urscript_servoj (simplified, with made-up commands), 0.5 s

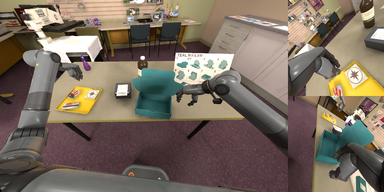R joints 17 65 -15 127 82 -70 -16, 490 -192 871, 1 0 -100, 46 89 0, 42, tips 17 18 123, 26 76 124, 6 76 125, -15 76 121. L joints 22 48 13 91 53 -83 -10, 604 497 901, 3 -1 -100, -99 15 -3, 0, tips 17 -38 124, 24 -56 125, 6 -51 125, -13 -52 121. Torso joints 557. Base. Head 6 49. Camera 128 8 1309, 66 6 -75, 10 -100 0
right: servoj([0.3035, 1.1290, -0.2648, 2.2253, 1.4342, -1.2251, -0.2729])
right: rq_move(144)
right: set_thumb([0.017, 0.018, 0.123])
right: set_index([0.026, 0.076, 0.124])
right: set_middle([0.006, 0.076, 0.125])
right: set_ring([-0.015, 0.076, 0.121])
left: servoj([0.3808, 0.8380, 0.2347, 1.5817, 0.9199, -1.4492, -0.1741])
left: rq_move(255)
left: set_thumb([0.017, -0.038, 0.124])
left: set_index([0.024, -0.056, 0.125])
left: set_middle([0.006, -0.051, 0.125])
left: set_ring([-0.013, -0.052, 0.121])
set_torso([0.557])
set_base([0.000, 0.000, 0.0000])
set_head([0.0972, 0.8499])

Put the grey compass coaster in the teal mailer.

right: rq_move(143)
right: set_thumb([0.017, 0.017, 0.123])
left: rq_move(0)
left: set_thumb([0.017, 0.012, 0.123])
left: set_index([0.029, -0.104, 0.124])
left: set_middle([0.006, -0.106, 0.125])
left: set_ring([-0.013, -0.039, 0.067])
set_base([0.000, 0.000, 0.0002])
set_head([0.0949, 0.8494])
